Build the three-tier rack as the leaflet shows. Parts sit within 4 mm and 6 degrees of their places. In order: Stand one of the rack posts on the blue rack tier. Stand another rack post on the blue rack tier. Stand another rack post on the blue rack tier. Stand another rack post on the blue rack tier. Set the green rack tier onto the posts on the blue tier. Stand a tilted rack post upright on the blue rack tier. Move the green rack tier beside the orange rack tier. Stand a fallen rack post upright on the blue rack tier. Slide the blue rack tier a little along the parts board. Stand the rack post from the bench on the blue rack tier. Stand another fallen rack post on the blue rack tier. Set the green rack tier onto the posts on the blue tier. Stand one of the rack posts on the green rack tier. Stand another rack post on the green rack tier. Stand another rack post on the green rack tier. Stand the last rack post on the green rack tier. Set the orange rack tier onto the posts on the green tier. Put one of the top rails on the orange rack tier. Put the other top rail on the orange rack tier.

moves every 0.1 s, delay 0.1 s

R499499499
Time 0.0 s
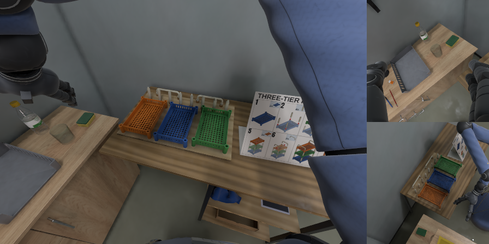C546 R397562332436567537573540555152t500408677i515590678m485590678e540485359

B498503500
B493511500
B485521500
B478531500
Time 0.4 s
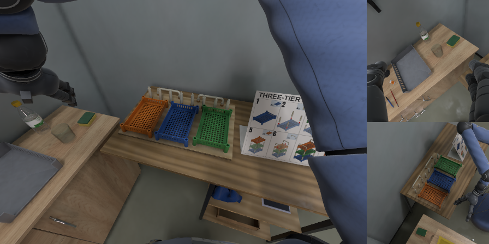C546 R397561332435567537573540555152t500408677i515590678m485590678e540485359

B473539500
B468546500
B464551500
B463554500
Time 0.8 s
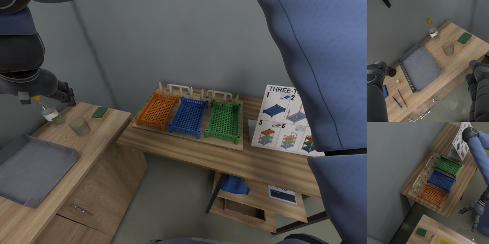C546 R397561331436567537573540555152t500408677i515590678m485590678e542485361

B464552501
B465550501
B469545500
B474537500
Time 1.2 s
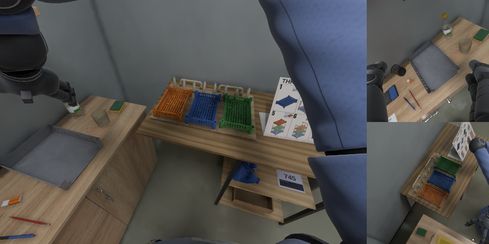C546 R398562332436567537573540555152t500408677i515590678m485590678e543485361

B480529501
B487519500
hold
hold
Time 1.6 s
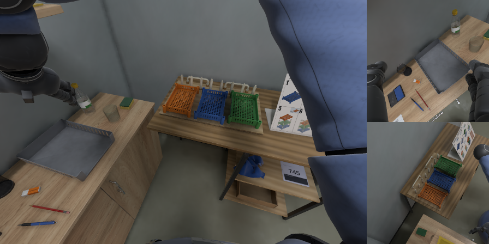C546 R398562333436567538574539555152t500408677i515590678m485590678e542486361

hold
R507499505501501500500t500508500i500492500m500492500 B500500500
R513499510501502499500t500512500i500488500m500488500
R521499519501504498500t500511500i500489500m500489500
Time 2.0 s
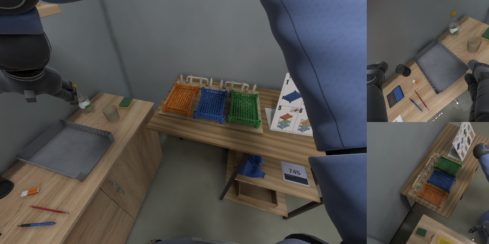C546 R399562334436567538574539555150t500413677i515585679m485585679e541485359

R528499527502505498500t500509499i500490499m500490499
R534499533502505497500t500507499i500489499m500489499
R537499535502506497500t500506500i500489500m500489500
R538499536503507497500t500506500i500488500m500488500
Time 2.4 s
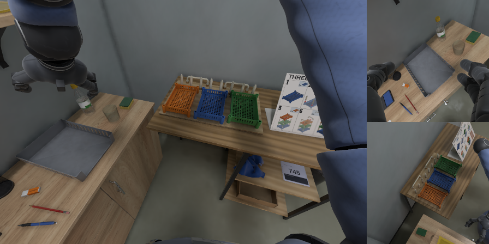C546 R412561347441568544579536550123t500425676i515570678m485570678e553485361

R538499536503507497500t500507500i500488500m500488500
R537500536503506497500t500508500i500488500m500488500e537502499
R536501535502506497500t500508500i500488500m500488500
R537503535502506496500t500509500i500488500m500488500e534493492
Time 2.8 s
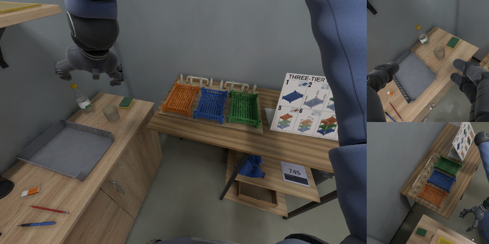C546 R429562363448568552584531544101t500433677i515557678m485557678e569486361

R536505535503506496500t500509500i500488500m500488500e532486488
R536507535503507497500t500509500i500488500m500488500e531494491
R536510534502507497500t500510500i500488500m500488500e529507498
R536514535502506497500t500510500i500488500m500488500e529515502
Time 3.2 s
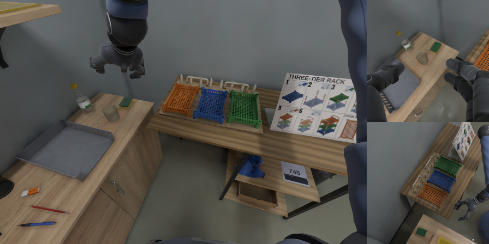C546 R445565379456568558589526537076t500444677i515542678m485542678e582483357

R535516535503506497500t500511500i500488500m500488500e527517503
R535518534503506497500t500512500i500489500m500489500e525517502
R534518533503506497500t500512500i500495500m500495500
R534518532503506497500t500512500i500495500m500495500
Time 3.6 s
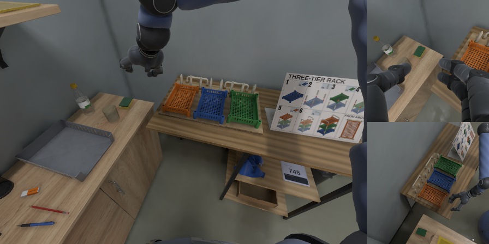C546 R461572395464568564593521530049t500458677i515529678m485529678e594489357

R534518532503506497500t500512500
R535518534502507497500t500502499i500497499m500497499
R535518534502506498500t500509497i500492498m500492498e524518499
R535518533503506498500t500502500i500499500m500499500
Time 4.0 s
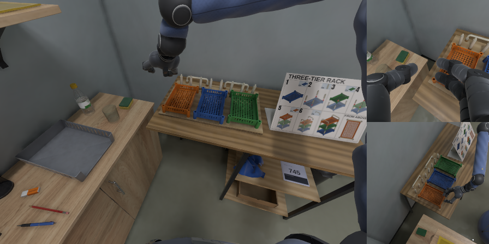C546 R476580410472567569596517522035t500468676i515525678m485525678e603496358

R535518533503506497500t500509498i500495499m500495499
R534517533503506497500t500499501i500504501m500504501
R534517533503506497500t500500501
R535518533502506497500
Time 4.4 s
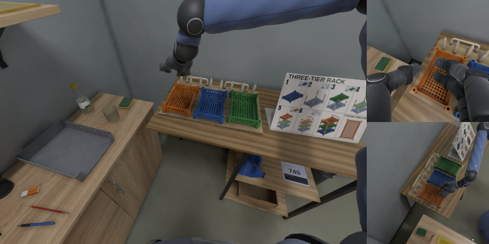C546 R492589425481565573598512515027t500474675i515523677m485523677e612503358

R535518533502506497500t500500501
R534518533503506498500e519527500
R534517533503506498500e517527500
R535518533503506497500e515523499
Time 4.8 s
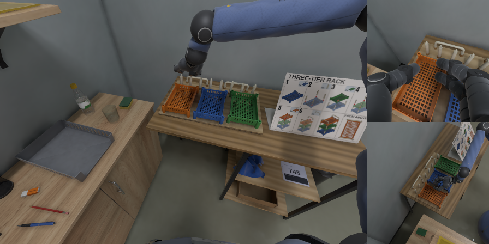C546 R507597440489564576599509506030t500473677i515525678m485525678e619512357

R534517533503506497500e512519499
R534518533503506497500e513518498
R535517534503506498500e511518499
R535517534503506498500e510518499
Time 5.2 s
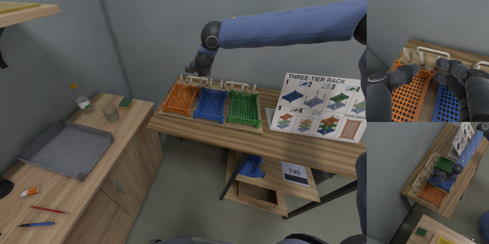C546 R523605455499561579600504498030t500473677i515525678m485525678e624520357

R534517533503506497500e507517500
R530515530503506497500e502514502
R525513525503505497500
R519509519502503498500
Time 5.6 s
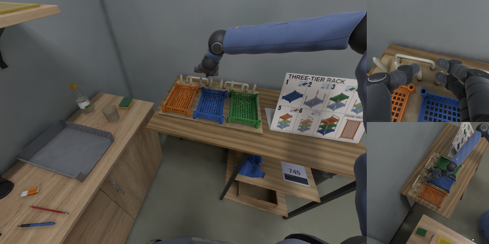C546 R537613469508558581599501489030t500473677i515525678m485525678e626526357

R514505513
R506502506501501500500
R501500500
hold
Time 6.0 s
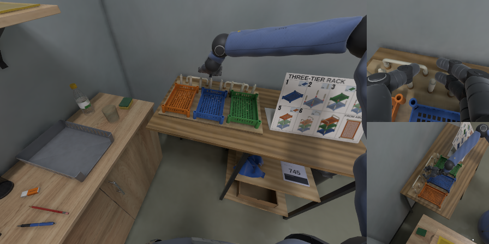C546 R543616475511557581599500487030t500473677i515525678m485525678e627528357

hold
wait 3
R498497498
hold
R498497498
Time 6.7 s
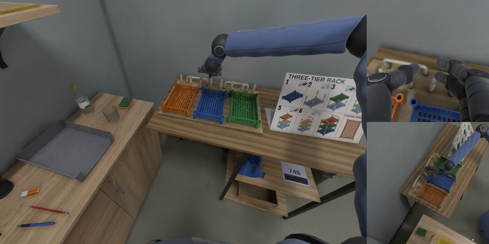C546 R542615474511557581599500487030t500473677i515525678m485525678e627528357

hold
hold
R505504495
R510511492500501500500
R509518494
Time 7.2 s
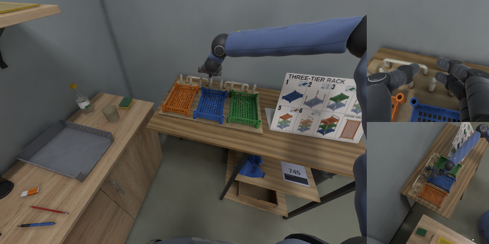C546 R543616474511557581599500487030t500473677i515525678m485525678e628529357

R504522498
R501524501
R499523502t500504500i500496500m500496500
R499521502t500512500i500489500m500489500
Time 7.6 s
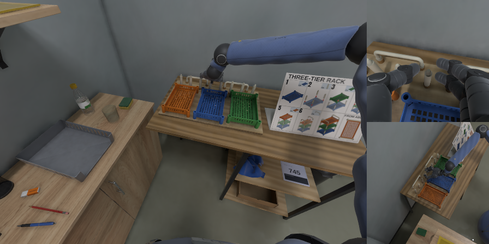C546 R546626473512557581599500486030t500473677i515525678m485525678e629534357

R500517502t500512500i500488500m500488500
R500510500t500503499i500498499m500498499
Rt500505498i500496499m500496499
Rt500508496i500494498m500494498
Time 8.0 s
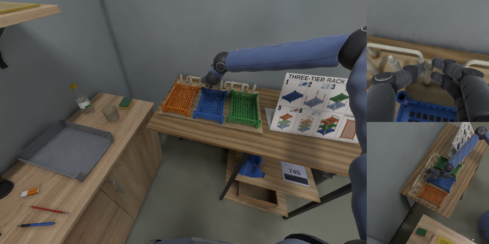C546 R546634474512557581599500486013t500482677i515517678m485517678e629538358

Rt500509497i500493498m500493498
Rm500493498
Rt500509497i500494498
R499496499
R499488499t500508497
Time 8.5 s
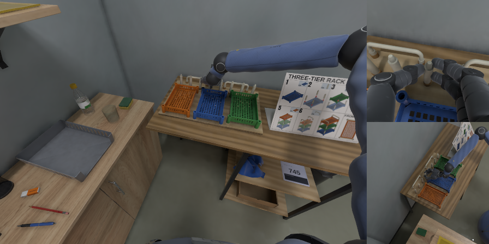C546 R546634474512557581599500486011t500483676i515516678m485517678e629538358

R498478498e501488497
R496467493
R493462486500499500500
R487466472500497500500
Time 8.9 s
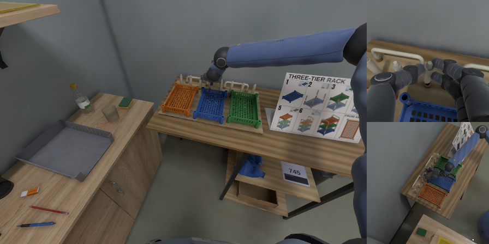C546 R546626473511557581599500486011t500483676i515516678m485517678e629533356

R482475459499495500500
R479485453499495500500
R477491451499495499500e503491496
R476496449499495499500e501494498
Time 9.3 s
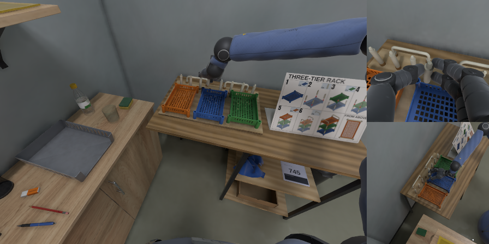C546 R539615458506557582600500493011t500483676i515516678m485517678e633527353

R476499449499495500500e499497500
R477501449499495500500e497497501
R477501449499495500500e493494503
R477502449499494499500
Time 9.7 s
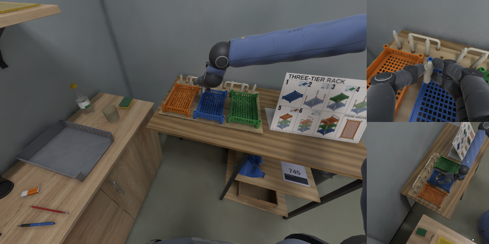C546 R530614437499558581600500500011t500483676i515516678m485517678e632524353

R476503450499494499500
R479504454499495500500
R482503460499495500500
R485502469e487494506
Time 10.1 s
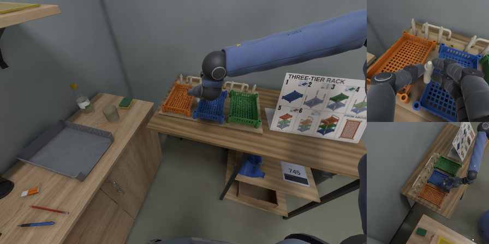C546 R521616416493558581600500509010t500483676i515516678m485517678e627522356

R489501478e482485506
R493500488e488487503
Re499496499
hold
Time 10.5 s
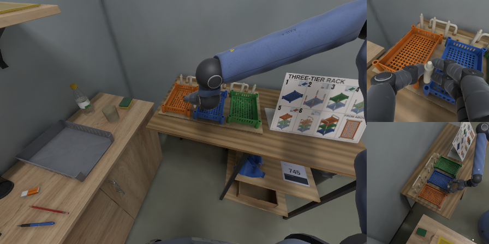C546 R517617407490559580599500512010t500483676i515516678m485517678e620516358

hold
R499504495499500498500e494492501
R499509491e487484502
R499512493500500498500e492492502
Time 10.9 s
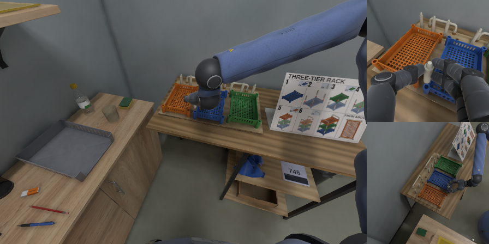C546 R517618406491560580599499512010t500483676i515516678m485517678e618514359

R500513496
R501512498i500493497
R500511499
hold
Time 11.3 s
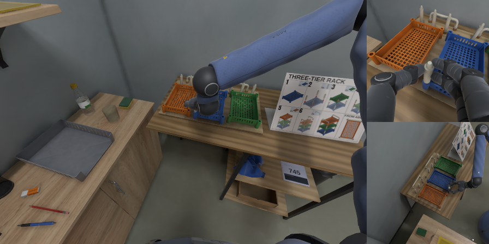C546 R517623405492560580599498512010t500483676i515516678m485516678e614513360

R498501498
hold
hold
Rt500506498i500495498m500495498
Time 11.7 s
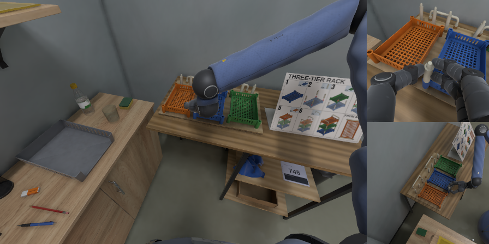C546 R517625405492560580599498512010t500483676i515516677m485516678e613515361

R499498499t500502499i500498499m500498499
Rt500499500i500501500m500501500
Rt500498500i500502500m500502500
Rt500497500i500503500m500504500
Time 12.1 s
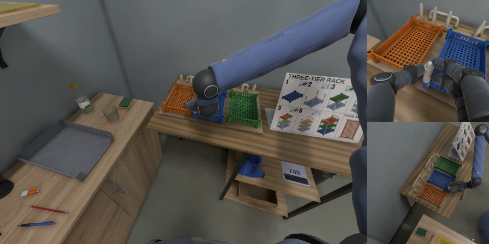C546 R517625405492560580599498512012t500482676i515516677m485517678e614514361

Rt500496500i500504500m500505500
Rt500493500i500507500m500507500
Rt500494500
hold
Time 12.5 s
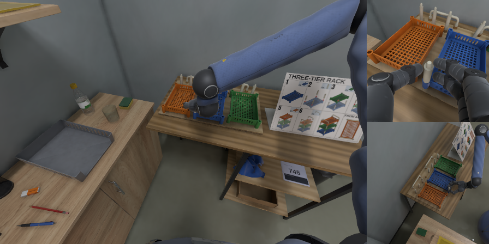C546 R517625405492560580599498512021t500478676i515521677m485522678e613514361

Rt500498500
Ri500501500
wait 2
R499490499
R499479499
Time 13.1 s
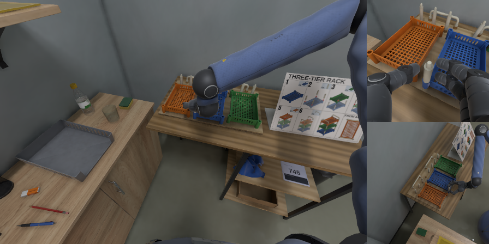C546 R517625405492560580599498512029t500473676i515525678m485525678e613514361

R499469500e510481489
R502465503500501500500e514478486
R513475517500503500500
R523489532501504500500
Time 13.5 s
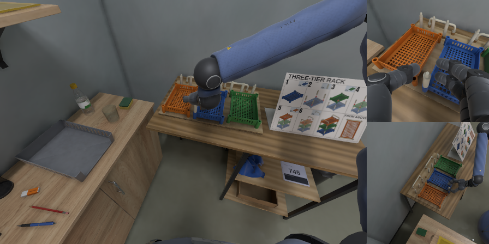C546 R518614406492560580599498511029t500473676i515525678m485525678e616506357

R529499540501505501500
R530501541501505501500e537519485
R529502540501504500500e530517487
R528503539501504500500e527517488
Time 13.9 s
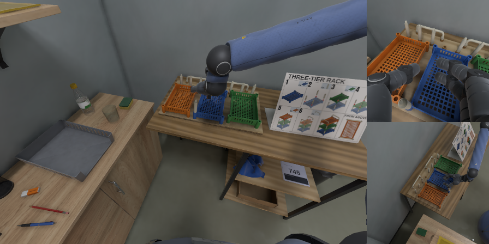C546 R529612421497559580600499504029t500473676i515525678m485525678e629511351

R529505539501505500500
R529506539501505500500
R529507540501504501500
R528506540501504501500
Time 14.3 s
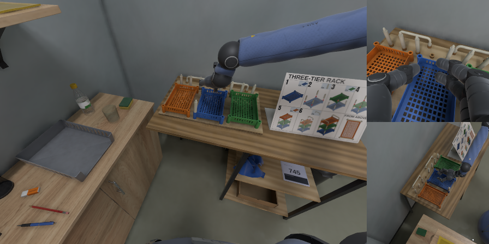C546 R542614439503559581600498497029t500473676i515525678m485525678e638517348

R529507539501505500500e510513496
R527506538501505500500e505510499
R524505534501504500500e503511501
R521504529501504500500e502509501
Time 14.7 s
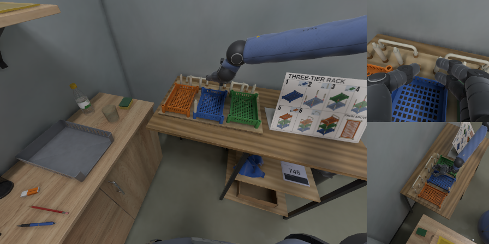C546 R554618456508559581600499490029t500473676i515525678m485525678e641522346

R516504521501503500500e502507500
R511502515
R505500507
hold
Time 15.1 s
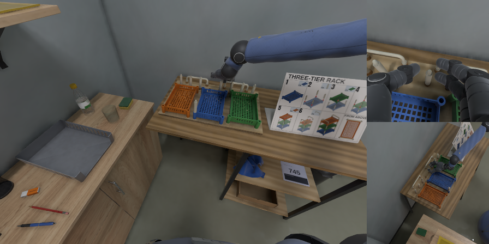C546 R562620467512558581599499486029t500473676i515525678m485525678e641524347

hold
R499498499
hold
R499503500
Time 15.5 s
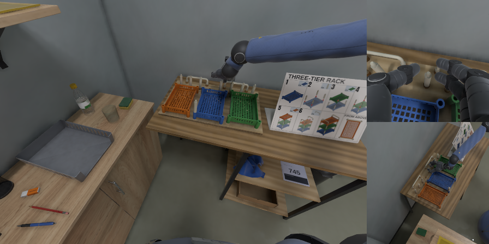C546 R563620468512558581599499486029t500473676i515525678m485525678e642524347

R499511501501500501500
R500518501
R500523502
R499522502t500508500i500493500m500493500
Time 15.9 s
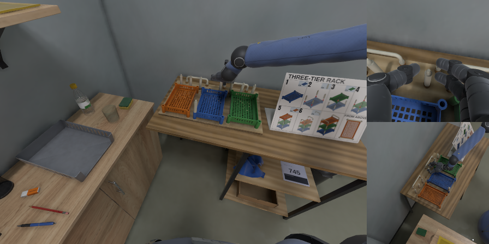C546 R563626468511557581599500486029t500473676i515525678m485525678e642527347

R499519502t500511500i500489500m500489500
R500512500t500511500i500489500m500489500
R500504499t500502500i500499500m500499500
Rt500504498i500498499m500497499
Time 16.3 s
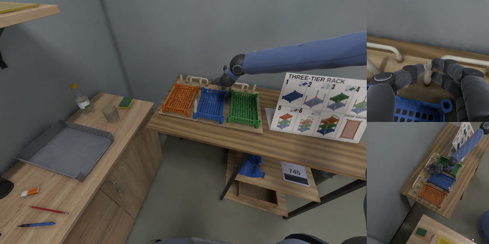C546 R563633469511557581599500486012t500482677i515516678m485517678e641532349

Rt500508496i500495497m500495497
Rm500494498
R498499499t500508497i500493498m500493498
hold
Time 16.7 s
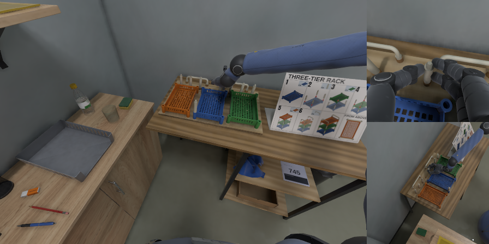C546 R563634470511557581599500486011t500483676i515516677m485517677e641532349

hold
R499489499i500495498
R499478498e500489498
R498466493500501500500
